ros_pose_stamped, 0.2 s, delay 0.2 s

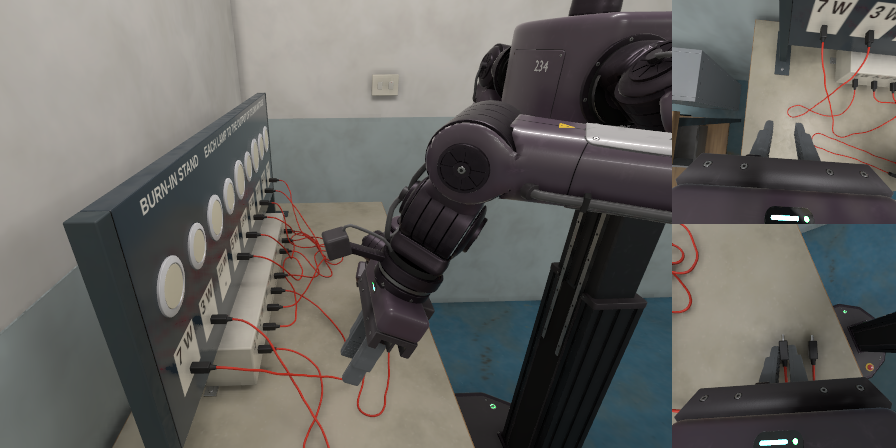R 358 -79 30, -12 -43 -89, -96 26 0, 12. L 466 346 258, 41 0 -91, 0 -100 0, 30. Base. Camera 495 669 596, -3 -90 -43, -100 3 -1
right_pose: {position: {x: 0.3581, y: -0.0794, z: 0.0304}, orientation: {x: 0.590, y: -0.774, z: 0.141, w: 0.183}}
right_gripper: {position: 0.0120}
left_pose: {position: {x: 0.4659, y: 0.3464, z: 0.2576}, orientation: {x: 0.978, y: 0.000, z: 0.209, w: 0.000}}
left_gripper: {position: 0.0300}
base: {forward: 0.0000, left: 0.0000, turn_left: 0.000}

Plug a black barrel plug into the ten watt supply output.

right_pose: {position: {x: 0.3817, y: -0.1064, z: 0.0974}, orientation: {x: 0.749, y: -0.620, z: 0.179, w: 0.147}}
right_gripper: {position: 0.0000}
left_pose: {position: {x: 0.4657, y: 0.3461, z: 0.2579}, orientation: {x: 0.978, y: 0.000, z: 0.209, w: 0.000}}
base: {forward: 0.0001, left: 0.0000, turn_left: 0.000}
